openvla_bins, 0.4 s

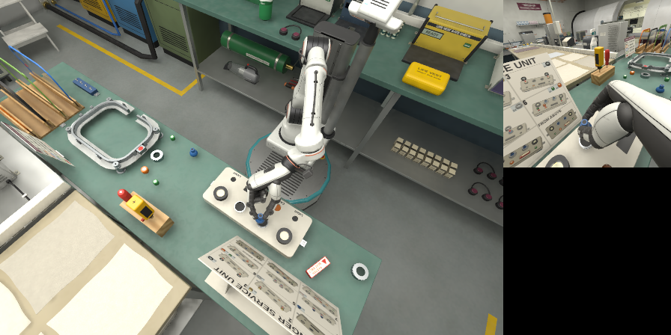R 30 164 830, -8 94 34, -99 -10 3, 3, tips 21 49 176, 22 82 178, 10 64 89, -15 61 79, -31 60 72. Base. Camera 926, 1 -49 -87

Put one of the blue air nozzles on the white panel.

134 134 140 129 126 126 0 128 128 128 128 128 128 128 128 128 128 128 128 128 128 128 128 128 128
